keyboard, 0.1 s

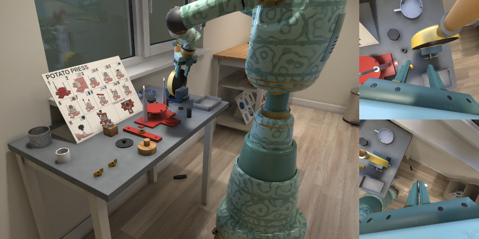R 136 163 1659, -28 94 21, -9 -24 97, 5. L 12 378 1355, -20 94 29, 84 1 55, 44. Base. Camera 1312, 0 42 91, 100 -1 0

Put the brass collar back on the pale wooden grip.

R> x5 L> a1 f19 s9 q1
